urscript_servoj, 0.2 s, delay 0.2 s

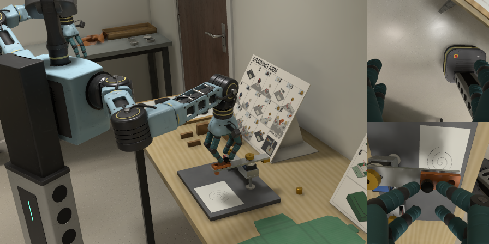R joints 90 131 -84 124 98 -93 -161, 217 -509 144, 4 8 -100, -90 44 0, 20, tips 18 -18 131, 19 18 131, -19 17 131, -19 -17 131. L joints -2 121 11 98 -58 93 -78, 406 427 290, 0 0 -100, 0 -100 0, 112, tips 19 66 131, 19 -66 131, -19 -66 131, -19 66 131. Torso joints 646. Base. Camera -816 -1293 830, 68 61 -40, 64 -76 -8
servoj([1.5626, 2.2905, -1.4685, 2.1648, 1.7128, -1.6190, -2.8019]) # right
rq_move(210) # right
set_thumb([0.018, -0.018, 0.131]) # right
set_index([0.019, 0.018, 0.131]) # right
set_middle([-0.019, 0.017, 0.131]) # right
set_ring([-0.019, -0.017, 0.131]) # right
servoj([-0.0431, 2.1124, 0.1945, 1.7040, -1.0134, 1.6252, -1.3545]) # left
rq_move(0) # left
set_thumb([0.019, 0.066, 0.131]) # left
set_index([0.019, -0.066, 0.131]) # left
set_middle([-0.019, -0.066, 0.131]) # left
set_ring([-0.019, 0.066, 0.131]) # left
set_torso([0.646])
set_base([0.000, 0.000, 0.0000])

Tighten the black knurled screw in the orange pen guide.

servoj([1.5604, 2.2896, -1.4676, 2.1633, 1.7142, -1.6229, -2.8601]) # right
rq_move(215) # right
set_thumb([0.018, -0.015, 0.131]) # right
set_index([0.019, 0.016, 0.131]) # right
set_middle([-0.019, 0.015, 0.131]) # right
set_ring([-0.019, -0.016, 0.131]) # right
set_base([0.000, 0.000, -0.0001])
